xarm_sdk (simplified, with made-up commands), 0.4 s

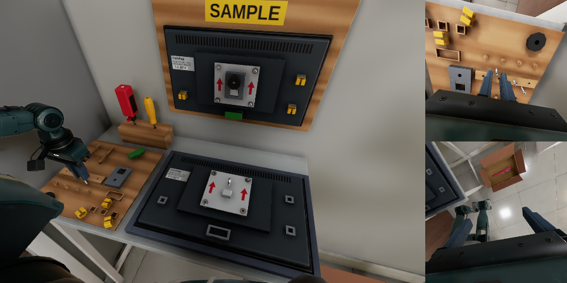R 305 -325 317, 0 0 -100, 0 -100 0, 110. L 303 557 53, 0 0 -100, -11 99 0, 17. Base. Head 24 41. Camera 106 34 531, 69 31 -66, 41 -91 0
right.set_servo_cartesian([304.8, -325.0, 316.9, 179.7, 0.2, 0.0])
right.set_gripper_position(850)
left.set_servo_cartesian([303.1, 557.3, 52.5, -179.7, -0.2, -173.5])
left.set_gripper_position(129)
base.move(0.0, 0.0, 0.0)
head.move(24.0, 41.2)

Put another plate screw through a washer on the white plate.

right.set_servo_cartesian([305.1, -324.7, 316.9, 179.7, 0.2, 0.0])
left.set_servo_cartesian([302.1, 557.9, 41.2, -179.8, -0.3, -173.4])
